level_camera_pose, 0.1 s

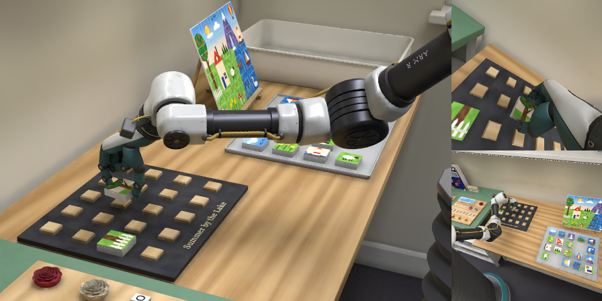R -175 617 1169, 0 100 0, -86 0 51, 29, tips 15 16 124, 15 76 126, 6 44 65, -10 42 57, -22 41 52. Base. Camera 686, 1 42 91, 100 -3 0
R456654542500600500414500551029t500500500i500500500m500500500r500500500l500500500 B500500500

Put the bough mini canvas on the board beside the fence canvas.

R456654542500600500414500551014t500510499i501490499m500501498r500501499l501500499 B498494552
